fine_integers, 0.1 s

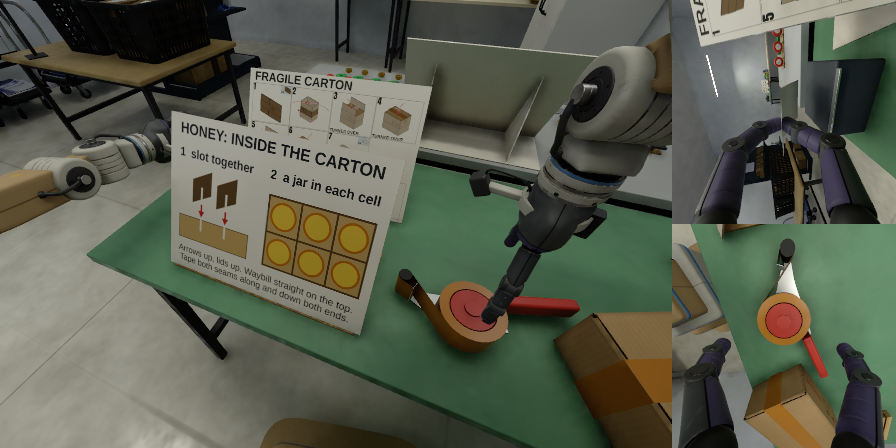R 362 -179 163, 0 0 -100, 91 -41 -1, 126, tips 0 -71 146, 0 72 147. L 702 450 151, 95 -25 -17, -17 4 -99, 0, tips 0 3 144, 0 -7 145. Base. Camera 116 14 484, 68 11 -72, 16 -99 0
36238,-17933,16303,-26350,-17006,23,12610,0,-7137,14621,0,7153,14659,70153,45047,15119,-11909,15386,-12994,0,0,333,14427,0,-739,14488,0,0,0

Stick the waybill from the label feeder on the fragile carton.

36211,-17936,16314,-26349,-17011,15,12585,0,-7047,14649,0,7179,14663,69775,45790,19212,-11892,15426,-13023,0,0,-1545,13312,0,2114,12770,6,-2,-3
